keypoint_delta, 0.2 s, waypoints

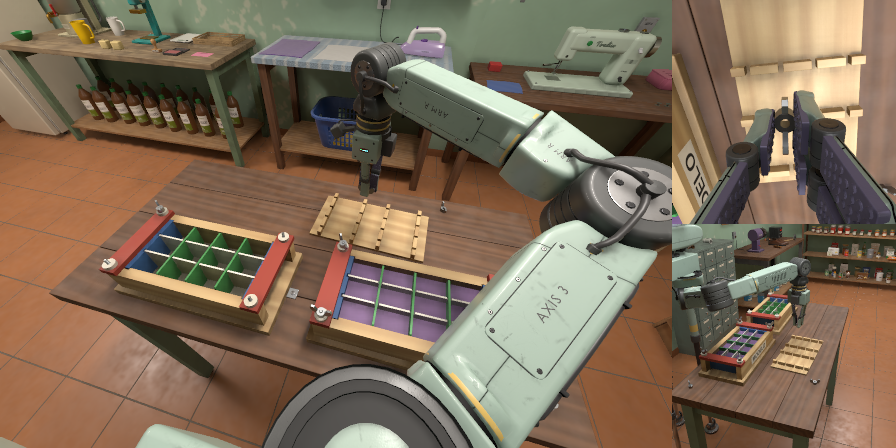R 71 396 482, 1 100 1, 40 -1 91, 12. Base. Camera 548, 0 74 68, 100 0 0

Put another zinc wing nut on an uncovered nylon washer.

R450501471500499505495500495 B500500500
